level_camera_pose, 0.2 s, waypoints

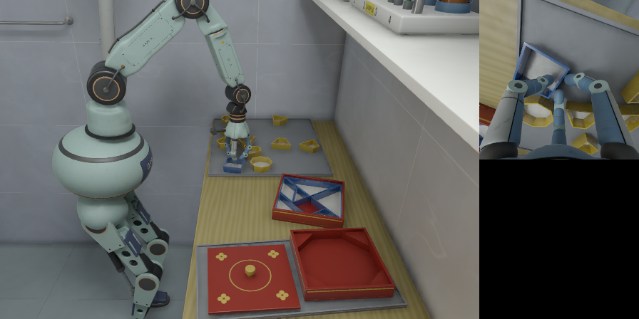R -6 737 1300, -2 100 -8, 22 8 97, 21, tips 0 -19 147, 17 9 147, -16 9 146. Base. Camera 773, 0 50 87, 100 -1 0
R499684575498600492522508597021t500500500i500500500m500500500 B500500500

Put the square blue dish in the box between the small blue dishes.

R499684575498600492522508597010t500506500i495497500m504498500
